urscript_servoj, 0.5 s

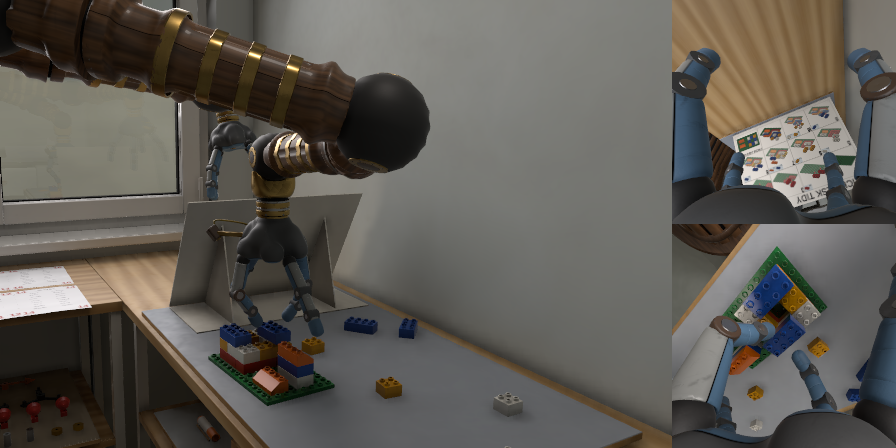R joints 36 75 -107 119 69 -82 83, 523 -54 104, 0 0 -100, 100 6 0, 40, tips 0 -30 179, 146 0 158, 0 30 179, -145 0 158. L joints -5 81 85 78 -70 -104 132, 725 556 253, 10 -23 -97, 92 38 0, 195, tips 0 110 179, 110 0 179, 0 -110 179, -110 0 179. Torso joints 364. Base. Camera 33 -1056 469, 52 84 -18, 85 -52 2
servoj([0.6241, 1.3163, -1.8683, 2.0695, 1.1960, -1.4371, 1.4493]) # right
rq_move(203) # right
set_thumb([0.000, -0.030, 0.179]) # right
set_index([0.146, 0.000, 0.158]) # right
set_middle([0.000, 0.030, 0.179]) # right
set_ring([-0.145, 0.000, 0.158]) # right
servoj([-0.0959, 1.4089, 1.4753, 1.3660, -1.2160, -1.8152, 2.3045]) # left
rq_move(0) # left
set_thumb([0.000, 0.110, 0.179]) # left
set_index([0.110, 0.000, 0.179]) # left
set_middle([0.000, -0.110, 0.179]) # left
set_ring([-0.110, 0.000, 0.179]) # left
set_torso([0.364])
set_base([0.000, 0.000, 0.0000])

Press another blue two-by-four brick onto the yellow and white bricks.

servoj([0.5831, 1.3113, -1.8943, 2.0351, 1.1803, -1.4544, 1.4284]) # right
set_thumb([0.000, -0.031, 0.179]) # right
set_middle([0.000, 0.031, 0.179]) # right
servoj([-0.0965, 1.4088, 1.4753, 1.3669, -1.2160, -1.8152, 2.3043]) # left
set_base([0.000, 0.000, 0.0001])
